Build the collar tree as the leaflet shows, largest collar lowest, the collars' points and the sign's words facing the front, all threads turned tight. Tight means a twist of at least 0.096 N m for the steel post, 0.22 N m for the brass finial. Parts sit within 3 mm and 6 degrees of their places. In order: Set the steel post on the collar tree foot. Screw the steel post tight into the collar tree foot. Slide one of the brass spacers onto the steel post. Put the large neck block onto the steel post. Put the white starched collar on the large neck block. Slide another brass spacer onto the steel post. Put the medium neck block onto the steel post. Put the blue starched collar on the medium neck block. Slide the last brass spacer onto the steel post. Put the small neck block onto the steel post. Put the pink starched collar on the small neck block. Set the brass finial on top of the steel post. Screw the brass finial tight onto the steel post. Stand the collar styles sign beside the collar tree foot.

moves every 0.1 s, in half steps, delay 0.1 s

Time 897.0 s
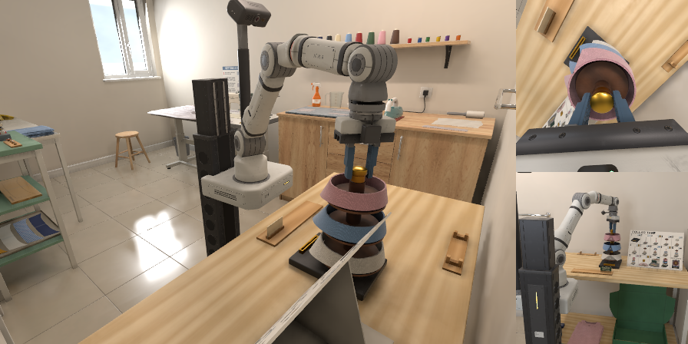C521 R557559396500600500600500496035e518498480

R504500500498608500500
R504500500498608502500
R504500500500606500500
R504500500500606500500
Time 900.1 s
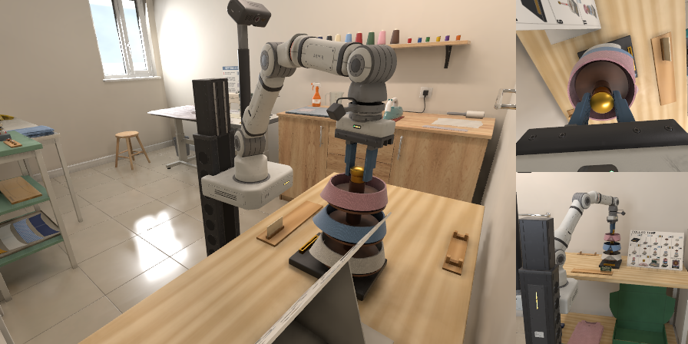C521 R557559396500600500440500580035e518498480

hold
hold
hold
R498488500500502500500
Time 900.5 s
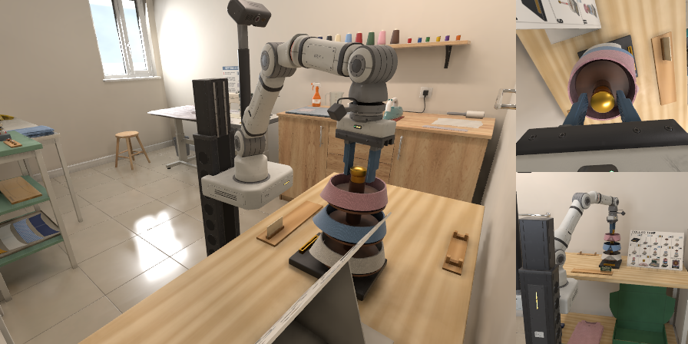C521 R557559396500600500440500580046e518498480

R500468500500504500500
R498454502
R493456507
R476468516500500500468
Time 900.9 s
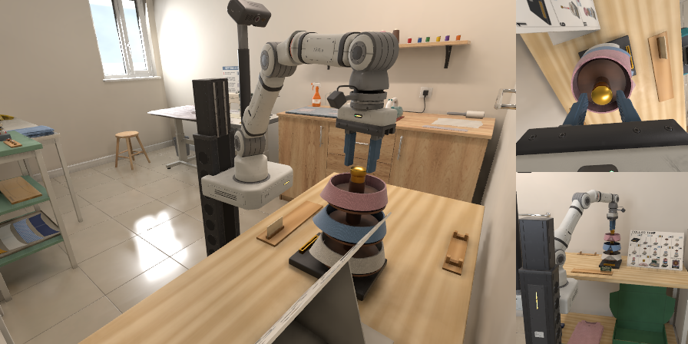C521 R557552397500600500441500581046e518497480

R455482526
R436502538504498498500
R423528551514494497500
R420554554525490492500
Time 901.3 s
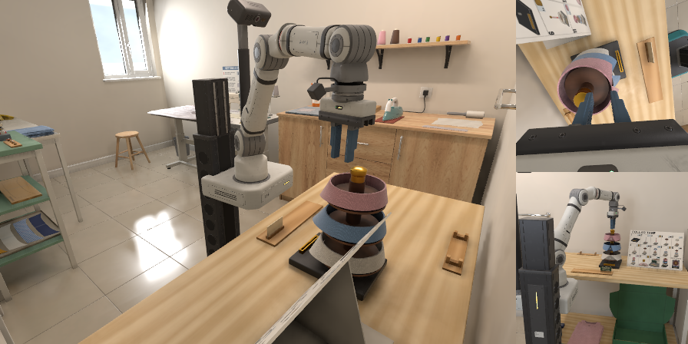C521 R546551403501600502440499580023e513492486

R424572555533484487500
R432582554538480480500
R438588552541480474500
R443590549539482468500
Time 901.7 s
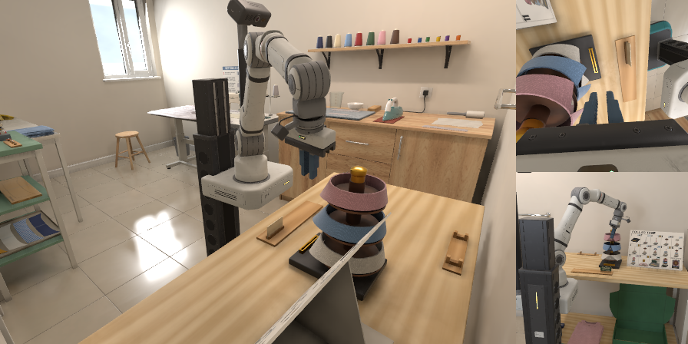C521 R531566415510596527430488571014e505490487

R445590547538484462500
R447590545534490459500
R447590545532496459500
R452586541530500461500
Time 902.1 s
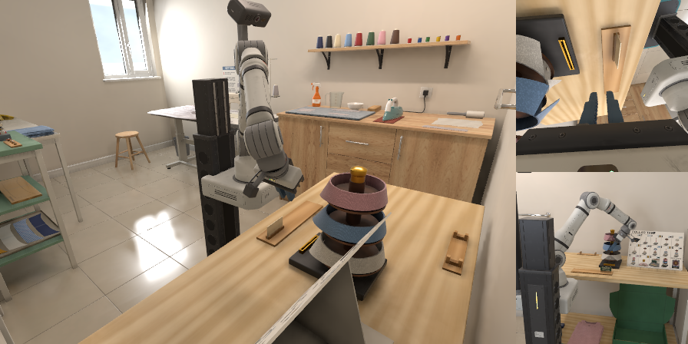C521 R519586424531579552421491560014e497496477

R454580538526504464500
R463566530519508472500
R472546521514506483500
R485526513509504493500
